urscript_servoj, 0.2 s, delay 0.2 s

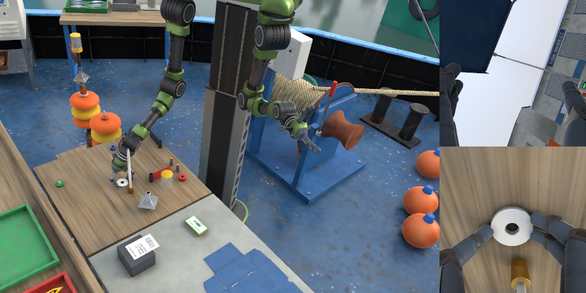R joints 7 -2 70 -22 -32 -147, 469 -287 816, -1 1 -100, -91 42 1, 47, tips 0 -34 145, 12 30 146, -12 29 146. L joints 44 -20 141 1 -35 -1, 403 524 1431, 59 55 58, 43 40 -81, 126, tips 0 75 145, 12 -74 147, -12 -74 147. Torso joints 838. Base. Camera 1544 608 2178, -73 -28 -63, -42 90 10
servoj([0.1177, -0.0336, 1.2184, -0.3782, -0.5517, -2.5696]) # right
rq_move(160) # right
set_thumb([0.000, -0.034, 0.145]) # right
set_index([0.012, 0.030, 0.146]) # right
set_middle([-0.012, 0.029, 0.146]) # right
servoj([0.7596, -0.3535, 2.4598, 0.0129, -0.6082, -0.0116]) # left
rq_move(0) # left
set_thumb([0.000, 0.075, 0.145]) # left
set_index([0.012, -0.074, 0.147]) # left
set_middle([-0.012, -0.074, 0.147]) # left
set_torso([0.838])
set_base([0.000, 0.000, 0.0000])

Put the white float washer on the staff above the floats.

servoj([0.1573, -0.1030, 1.3930, -0.3809, -0.6783, -2.5375]) # right
rq_move(190) # right
set_thumb([0.000, -0.012, 0.139]) # right
set_index([0.012, 0.012, 0.141]) # right
set_middle([-0.012, 0.012, 0.141]) # right
servoj([0.7612, -0.3546, 2.4611, 0.0158, -0.6082, -0.0129]) # left
set_base([0.000, 0.000, 0.0001])
